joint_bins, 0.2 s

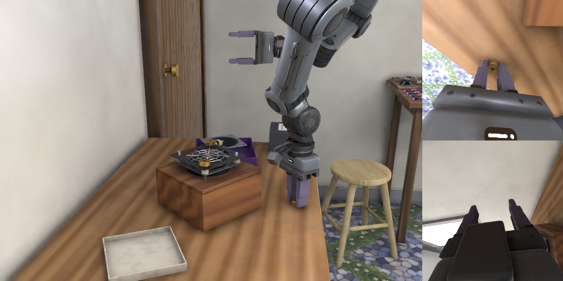R joints 20 43 -74 116 51 -18 117, 505 -100 345, 95 33 0, 0 0 -100, 70. L joints 55 43 -117 101 -42 -33 1, 270 229 17, 0 0 -100, 67 -74 0, 25. Torso joints 608. Base. Camera 219 1211 508, 25 -91 -33, -97 -26 -2

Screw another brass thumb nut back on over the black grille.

128 128 128 128 128 128 128 189 130 130 129 133 124 127 131 0 128 128 128 128
